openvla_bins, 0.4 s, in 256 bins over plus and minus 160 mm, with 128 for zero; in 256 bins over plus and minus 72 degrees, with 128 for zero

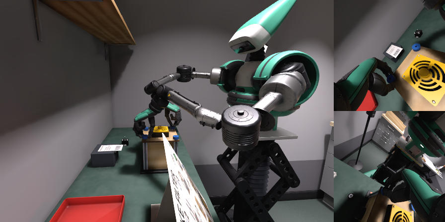R 30 70 938, 0 98 21, 100 -1 3, 1, tips 21 41 123, 24 59 126, 6 56 124, -10 40 66, -21 39 60. L -97 108 792, 1 98 22, 96 5 -28, 20, tips 15 -29 124, 23 -63 125, 6 -65 125, -10 -43 55, -22 -42 50. Base. Camera 450, 0 -98 -21

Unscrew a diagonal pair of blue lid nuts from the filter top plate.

127 117 125 128 104 123 38 124 124 128 128 128 128 129 130 129 128 128 128 128 128 128 128 128 128 128 128 128 13 128 128 128 128 128 128 128 128 128 128 128 128 128 128 128 128 128 128
